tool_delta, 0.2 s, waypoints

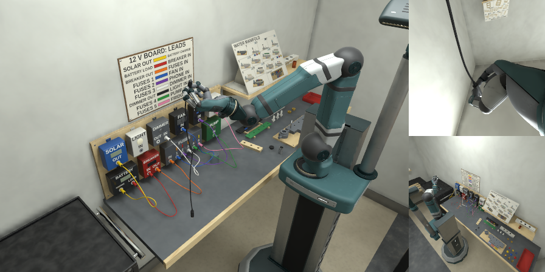R -55 400 866, -65 -62 43, -55 -1 -84, 3, tips 18 34 106, 18 58 107, 6 46 62. Base. Camera 1951, 0 57 82, 100 0 0

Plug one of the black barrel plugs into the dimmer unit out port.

R500500500500500500497t501506498i501494497m500499501 B500500499
